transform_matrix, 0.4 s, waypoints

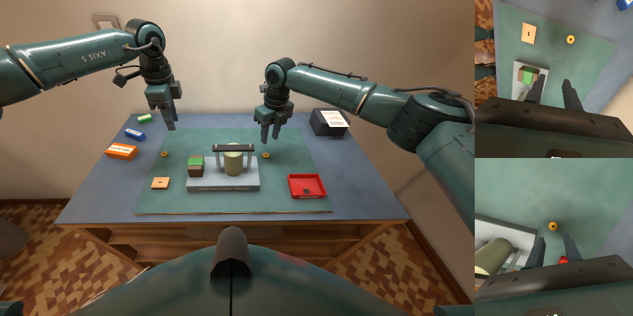R 571 -120 107, 0 0 -100, 49 -87 0, 35. L 554 177 188, 0 -1 -100, 100 5 0, 35. Base. Head -1 46. Camera 110 -2 495, 69 -2 -72, -2 -100 0
right matrix: 0.874 0.486 -0.003 0.571 0.486 -0.874 0.001 -0.120 -0.002 -0.002 -1.000 0.107; gripper: 0.035
left matrix: -0.049 0.999 0.000 0.554 0.999 0.049 -0.008 0.177 -0.008 0.000 -1.000 0.188; gripper: 0.035
base: 0.000 0.000 0.000
head: -0.023 0.808

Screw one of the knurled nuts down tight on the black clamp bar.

right matrix: 0.911 0.413 -0.002 0.571 0.413 -0.911 0.001 -0.117 -0.002 -0.002 -1.000 0.027
